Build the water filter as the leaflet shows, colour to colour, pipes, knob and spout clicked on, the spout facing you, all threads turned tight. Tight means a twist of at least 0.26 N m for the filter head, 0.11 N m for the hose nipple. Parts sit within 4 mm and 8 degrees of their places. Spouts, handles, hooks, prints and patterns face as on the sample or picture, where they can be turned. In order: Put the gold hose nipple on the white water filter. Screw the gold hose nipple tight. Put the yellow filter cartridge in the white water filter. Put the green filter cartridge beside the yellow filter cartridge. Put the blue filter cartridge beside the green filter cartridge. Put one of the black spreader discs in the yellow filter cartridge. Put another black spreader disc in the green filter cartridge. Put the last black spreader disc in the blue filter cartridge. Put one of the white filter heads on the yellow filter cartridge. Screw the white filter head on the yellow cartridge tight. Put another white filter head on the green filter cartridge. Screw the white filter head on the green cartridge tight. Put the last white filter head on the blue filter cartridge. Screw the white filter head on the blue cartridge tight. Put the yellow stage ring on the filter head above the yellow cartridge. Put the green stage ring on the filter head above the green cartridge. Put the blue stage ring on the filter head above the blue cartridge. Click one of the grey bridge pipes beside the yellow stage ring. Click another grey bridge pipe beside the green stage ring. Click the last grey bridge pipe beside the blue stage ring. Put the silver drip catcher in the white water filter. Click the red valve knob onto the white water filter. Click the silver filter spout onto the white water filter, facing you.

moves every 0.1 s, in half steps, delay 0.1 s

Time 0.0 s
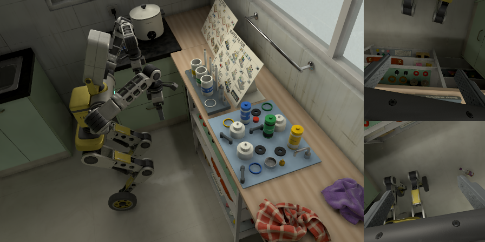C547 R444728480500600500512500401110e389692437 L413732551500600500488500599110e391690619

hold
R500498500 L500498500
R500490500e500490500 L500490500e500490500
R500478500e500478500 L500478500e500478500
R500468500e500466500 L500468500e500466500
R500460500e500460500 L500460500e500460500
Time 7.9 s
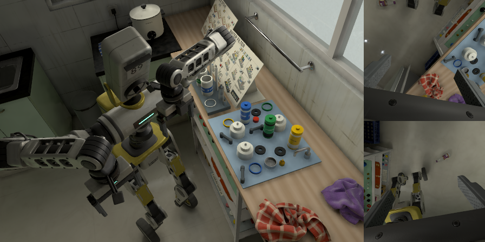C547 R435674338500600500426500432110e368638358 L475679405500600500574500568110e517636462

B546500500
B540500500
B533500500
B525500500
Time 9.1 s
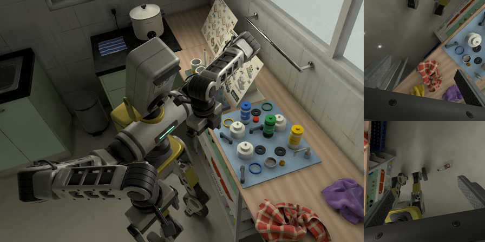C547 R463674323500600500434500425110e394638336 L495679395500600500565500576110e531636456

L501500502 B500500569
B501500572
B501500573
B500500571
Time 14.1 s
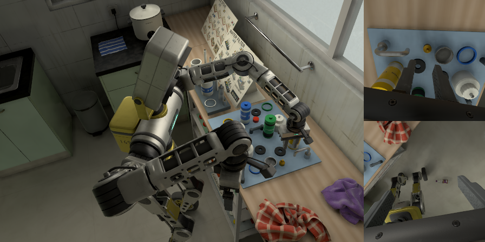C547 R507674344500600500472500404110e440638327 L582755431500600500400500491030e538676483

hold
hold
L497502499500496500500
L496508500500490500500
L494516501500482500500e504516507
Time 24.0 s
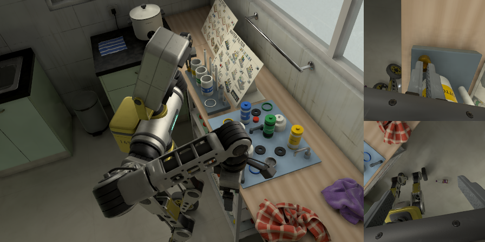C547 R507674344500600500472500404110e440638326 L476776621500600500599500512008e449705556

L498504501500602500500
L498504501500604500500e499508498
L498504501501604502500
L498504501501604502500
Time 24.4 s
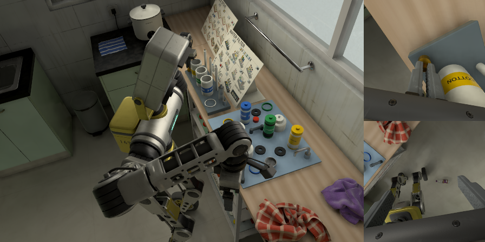C547 R507674344500600500472500404110e440638326 L476776621500600500581500441008e449705556

L498504501500604500500
L498504501500604500500
L498504501500604500500
L498504501500604500500e498506497
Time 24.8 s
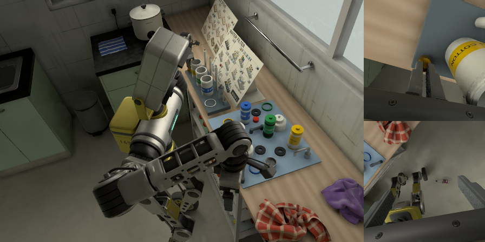C547 R507674344500600500472500404110e440638327 L476776621500600500518500402008e450704556

L498504501501604502500
L498504501501604502500
L498504501500604500500
L498504501500604500500
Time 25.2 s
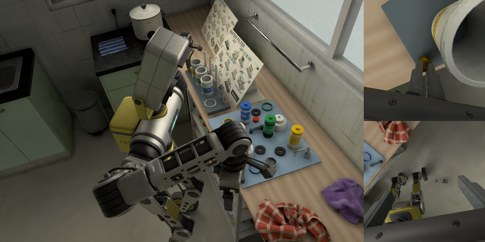C547 R507674344500600500472500404110e440638326 L476776620500600500444500417008e449705556

L498504501500604500500
L498504501500604500500e499508498
L498504501501604502500
L498506501500598500512
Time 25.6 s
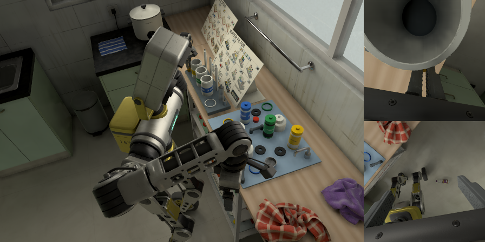C547 R507674344500600500472500404110e440638326 L476776620500600500402500479008e449705556

L498506501500562500500
hold
L500500500500504500500
L500498500500494500500
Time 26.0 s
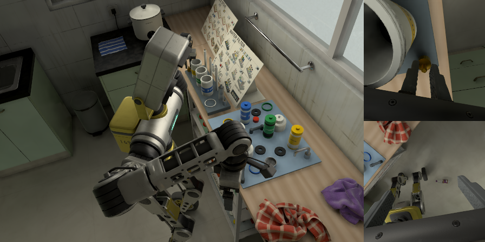C547 R507674344500600500472500404110e440638327 L476777621500600500401500516020e449705556

L500498500500454500500
L500500500500412500500
L500500500500392500500e499504498
L501500502500390500500
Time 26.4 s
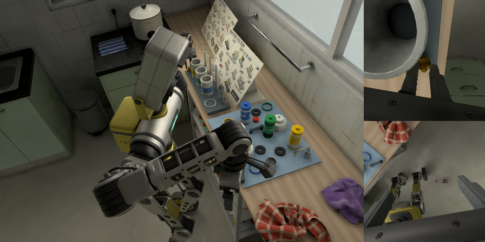C547 R507674344500600500472500404110e440638326 L476777621500600500404500473020e449705556

L500500500500390500500
L500500500500388500500
L500498500500388500500
L500498500500388500500e500504500
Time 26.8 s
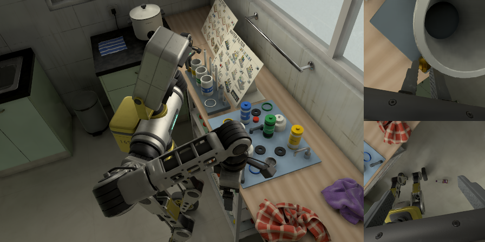C547 R507674344500600500472500404110e440638326 L476777621500600500455500411020e450705556

L500500500502390499500
L500500500502390499500
L500500500500388500500
L500500500500388500500
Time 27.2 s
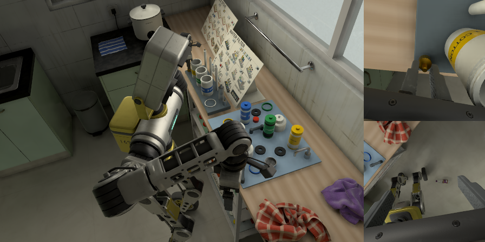C547 R507674344500600500472500404110e440638326 L476776621500600500526500403020e449705556

L500500500500388500500e500504500
L500500500499390498500
L500500500499390498500
L500498500500388500500
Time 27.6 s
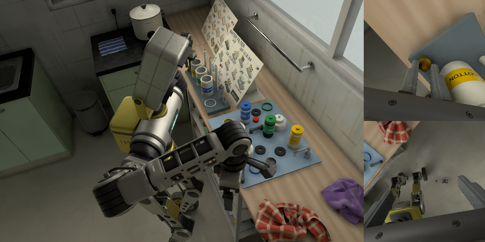C547 R507674344500600500472500404110e440638326 L476776621500600500593500463020e449705556

L500498500500388500500e497502499
L500500500500390500500
L500502500500388500500
L500500500500388500500
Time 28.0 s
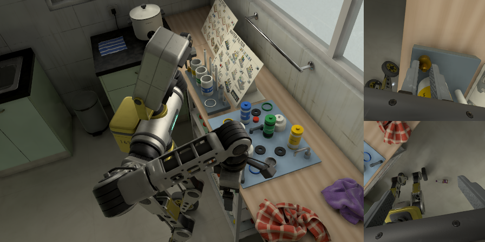C547 R507674344500600500472500404110e440638327 L476776621500600500590500544020e449705556

L500498500500390500500
L500498500500390500500e499504498
L500500500500388500500
L500502500499388498500
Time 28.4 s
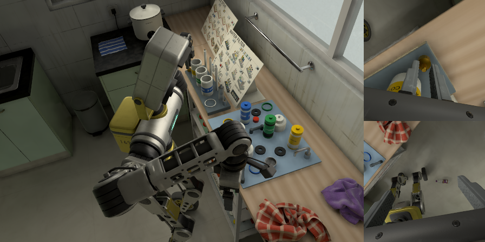C547 R507674344500600500472500404110e440638327 L476776621500600500528500596020e449705556

L500500500500388500500
L500498500500396500500
L500500500500436500500
L500500500500476500500
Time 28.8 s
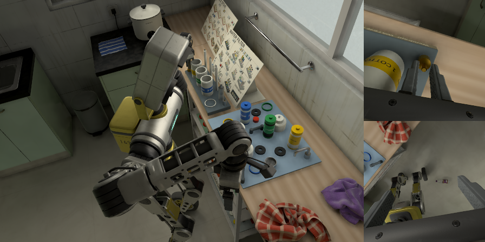C547 R507674344500600500472500404110e440638326 L476776621500600500453500588020e449704556

L500500500
L500500500500502500480
L500500500500502500500
L500500500
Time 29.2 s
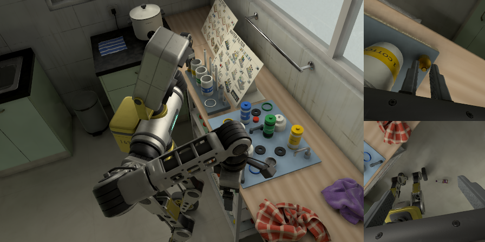C547 R507674344500600500472500404110e440638326 L476776621500600500449500586015e449704556

hold
L500500500500508500500e499508498
L500500500500546500500
L500500500500588500500
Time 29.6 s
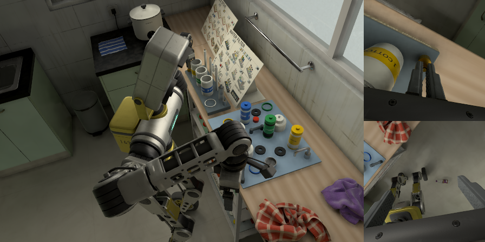C547 R507674344500600500472500404110e440638326 L476776620500600500455500589008e449705556

L500500500500606500500
L500500500500610500500
L500500500500612500500e500504500
L500500500500612500500
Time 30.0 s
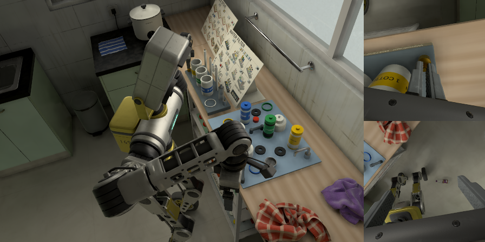C547 R507674344500600500472500404110e440638326 L476776621500600500532500595008e449705556

L500500500500612500500
L500500500501612502500
L500500500501610502500
L498500501500610500500e499506498
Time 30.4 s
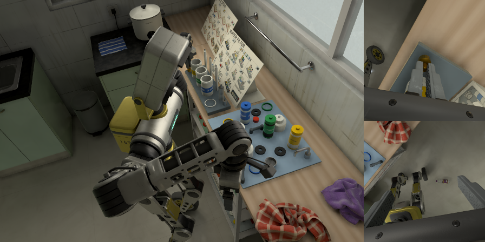C547 R507674344500600500472500404110e440638326 L476776621500600500591500540008e449704556

L498500501500612500500
L500500500500612500500
L500500500500612500500
L500500500501610502500
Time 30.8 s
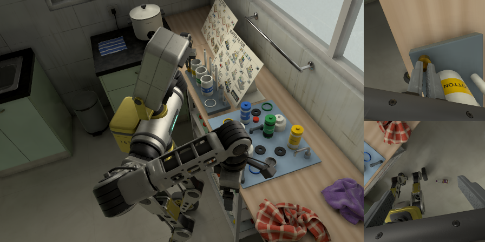C547 R507674344500600500472500404110e440638327 L476776621500600500592500460008e449705556

L498500501501610502500
L498500501500612500500e498506497
L498500501500612500500
L498500501500612500500
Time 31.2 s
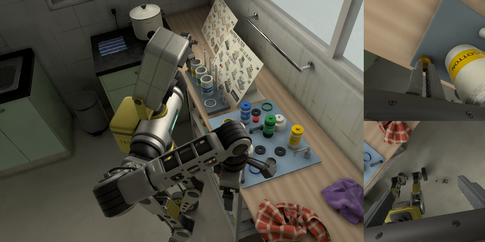C547 R507674344500600500472500404110e440638327 L476776621500600500532500405008e449705556

L498500501501612502500
L498500501501610502500
L498500501500610500500
L498500501500612500500e503506501
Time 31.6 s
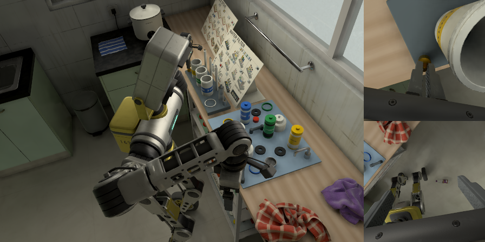C547 R507674344500600500472500404110e440638327 L476776620500600500461500408008e449705556

L498500501501612502500
L498500501501610502500
L498500501500612500500
L498500501500604500500
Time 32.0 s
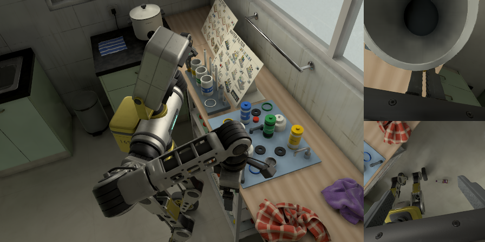C547 R507674344500600500472500404110e440638326 L476776620500600500403500477008e449705556

L498500501501566502500
hold
hold
hold
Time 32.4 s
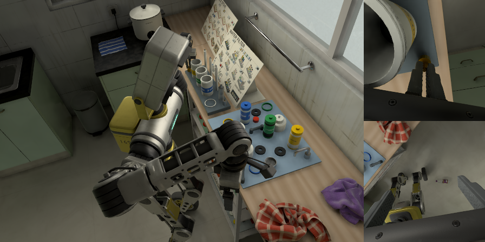C547 R507674344500600500472500404110e440638326 L476776620500600500401500516008e449704556

L498500501500500500512
hold
L500500500
hold
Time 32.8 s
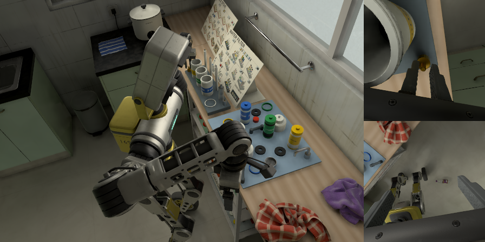C547 R507674344500600500472500404110e440638326 L476776621500600500401500517020e449704556

L502500499500474500500e500506500
L500500500500430500500
L500500500500400500500
L500500500500390500500
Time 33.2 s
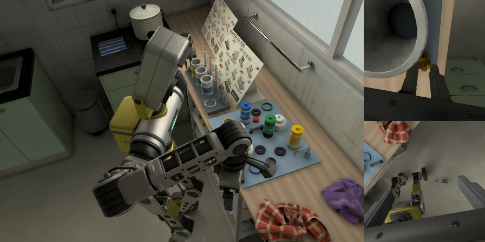C547 R507674344500600500472500404110e440638326 L476776621500600500401500483020e449705556

L500500500500388500500e500504500
L500500500500388500500
L500500500500390500500
L500500500500390500500
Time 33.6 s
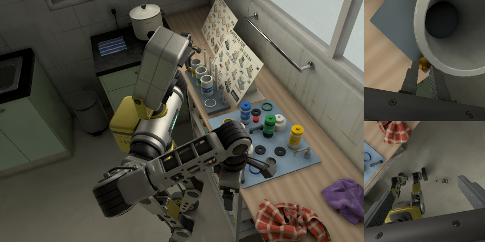C547 R507674344500600500472500404110e440638326 L476776621500600500455500411020e449705556

L500498500500388500500e496502498
L500498500500388500500
L500500500500390500500
L500500500500390500500
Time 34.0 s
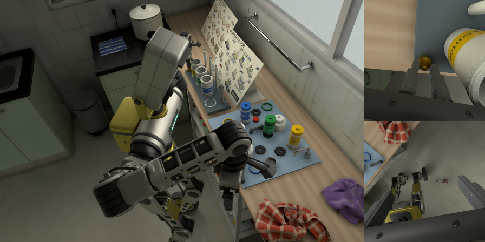C547 R507674344500600500472500404110e440638327 L476776620500600500536500407020e449705556

L500500500500388500500e499504498
L500500500500388500500
L500500500500388500500
L500500500500388500500
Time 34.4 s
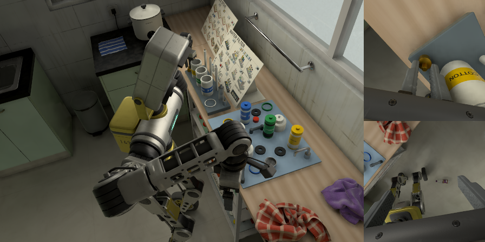C547 R507674344500600500472500404110e440638327 L476776621500600500593500464020e449705556

L500500500500390500500
L500500500500390500500e499504498
L500500500500388500500
L500500500500388500500
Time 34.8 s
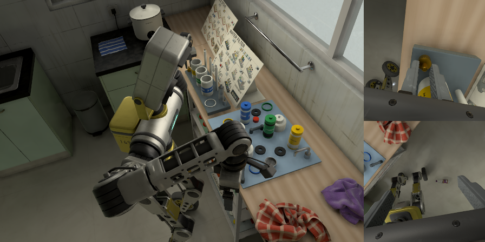C547 R507674344500600500472500404110e440638326 L476776620500600500590500544020e449705556

L500500500500390500500
L500500500500390500500
L500500500500388500500e499504498
L500500500500388500500
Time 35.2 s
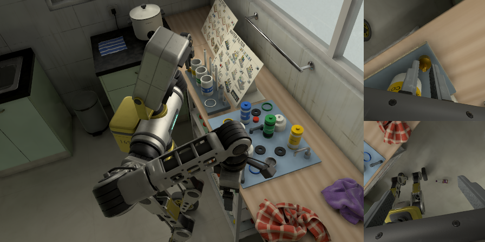C547 R507674344500600500472500404110e440638326 L476776621500600500528500596020e449705556

L500500500500388500500
L500498500500388500500
L500500500500414500500
L500500500500458500500
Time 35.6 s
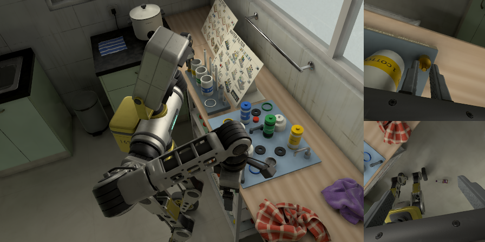C547 R507674344500600500472500404110e440638326 L476776621500600500453500588020e449704556

hold
hold
L500500500500502500480
hold
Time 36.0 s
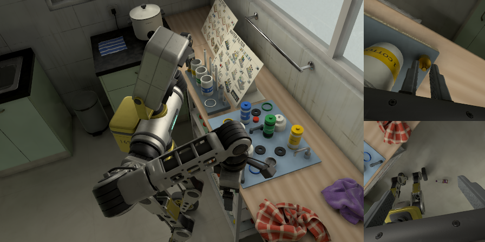C547 R507674344500600500472500404110e440638326 L476776621500600500449500586015e449704556

hold
hold
L500500500500524500500e500508500
L500500500500568500500
L500500500500600500500
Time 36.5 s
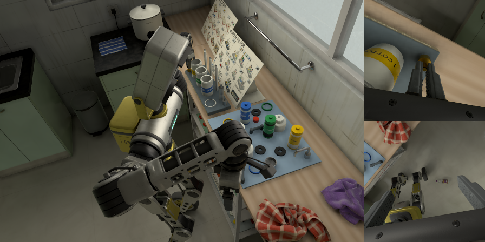C547 R507674344500600500472500404110e440638326 L476776620500600500455500590008e449705556

L500500500500610500500
L500500500500612500500
L500500500500612500500e500504500
L500500500500610500500
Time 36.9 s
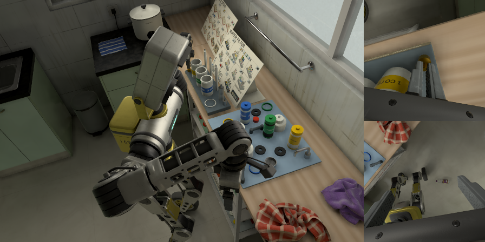C547 R507674344500600500472500404110e440638326 L476776621500600500541500591008e449705556

L500500500500610500500
L500500500501612502500
L500500500501612502500
L500500500500612500500e499506498
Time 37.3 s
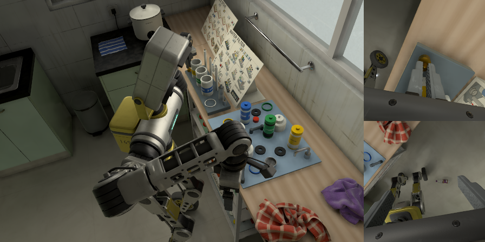C547 R507674344500600500472500404110e440638326 L476776621500600500591500541008e449704556

L500500500500612500500
L500500500500610500500
L500500500500610500500
L498500501500612500500
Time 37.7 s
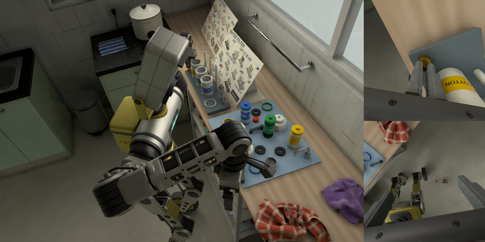C547 R507674344500600500472500404110e440638326 L476776621500600500587500451008e449705556

L498500501501612502500e500504500
L498500501501612502500
L498500501500612500500
L498500501500610500500
